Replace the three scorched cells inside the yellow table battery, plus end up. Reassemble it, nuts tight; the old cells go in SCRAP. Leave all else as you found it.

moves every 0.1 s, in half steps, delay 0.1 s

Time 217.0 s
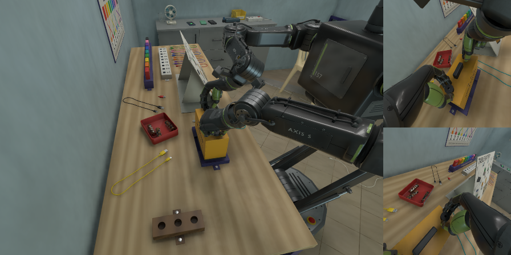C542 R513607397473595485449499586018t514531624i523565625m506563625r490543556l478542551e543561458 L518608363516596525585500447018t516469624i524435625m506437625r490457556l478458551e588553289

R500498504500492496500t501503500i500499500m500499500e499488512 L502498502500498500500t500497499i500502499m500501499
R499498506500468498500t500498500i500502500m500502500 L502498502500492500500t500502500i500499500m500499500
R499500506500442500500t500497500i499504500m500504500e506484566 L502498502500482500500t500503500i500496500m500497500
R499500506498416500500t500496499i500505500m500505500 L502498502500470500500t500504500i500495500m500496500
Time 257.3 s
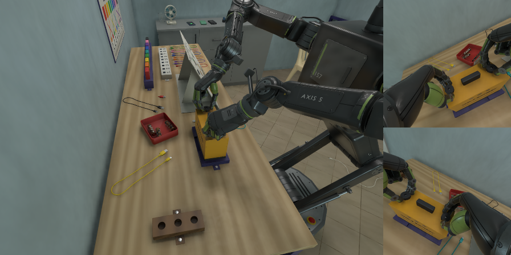C542 R513608398504596471401500487018t515531624i524562625m507564625r490541557l478541552e552542489 L519608364500596529600499500018t516470624i524437626m506436625r490458559l478460554e588540291

R506500501502588498500l500501499 L498498500502560500500t500482494i498512496r500499498
R506500499502594498500m499490496r499501499 L498498500502554500500t500483495r500499498l500499498
R506500499502604498500t501517494e474494386 L498498500502548500500t500484495i498511497r500499498
R508498497504602498500t502519494i499493498m499489496 L500498500502540500500i498510497
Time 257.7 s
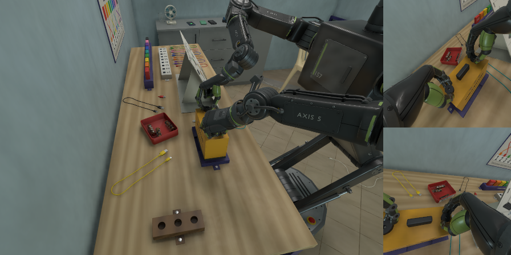C542 R512607397486595473411500545018t515530624i524562625m507564625r490542556l478542551e548541476 L518608364511596527593500464018t516470624i524437626m507436625r490457557l478459552e589542290

R506498497504590498500t502521493r500501500 L500496500500528500500t500484495l500500499
R506498499502562498500t502522493i499492498m499488496 L500498502500518500500t500485496m499507498
R504498502500528498500t502521493 Lt500486496i498509497
Rt502520493
